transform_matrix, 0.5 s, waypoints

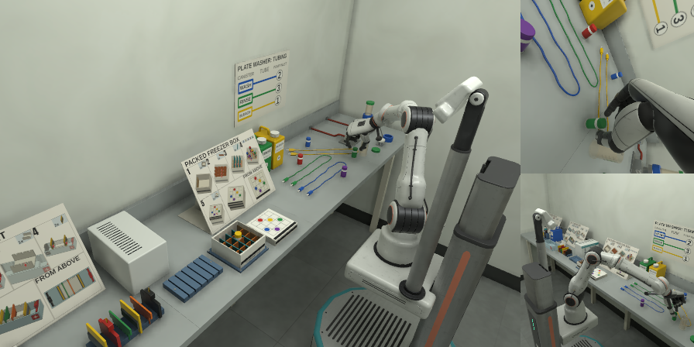R 509 -507 69, 11 -41 -90, 97 26 0, 22, tips 22 36 176, 22 96 178, 9 62 105, -14 57 93, -30 55 85. Base. Camera -196 1258 945, 52 -69 -50, -78 -62 4
matrix: -0.237 0.965 0.112 0.509 0.871 0.262 -0.414 -0.507 -0.429 0.000 -0.903 0.069; gripper: 0.022; thumb: 0.022 0.036 0.176; index: 0.022 0.096 0.178; middle: 0.009 0.062 0.105; ring: -0.014 0.057 0.093; little: -0.030 0.055 0.085
base: 0.000 0.000 0.000

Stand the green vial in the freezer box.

matrix: -0.238 0.965 0.112 0.509 0.871 0.263 -0.415 -0.507 -0.430 -0.001 -0.903 0.064; gripper: 0.019; thumb: 0.022 0.039 0.176; index: 0.022 0.094 0.177; middle: 0.009 0.062 0.104; little: -0.030 0.056 0.084
